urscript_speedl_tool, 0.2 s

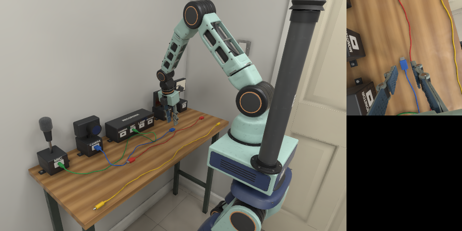R 19 550 1139, 15 97 19, 77 0 -64, 37. Base. Camera 622, 2 42 91, 100 -4 0

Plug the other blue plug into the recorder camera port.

speedl(in_tool([-0.019, -0.015, 0.083, 0.00, 0.00, 0.00]), a=5)
rq_move(198)
set_base([0.000, 0.000, 0.00])
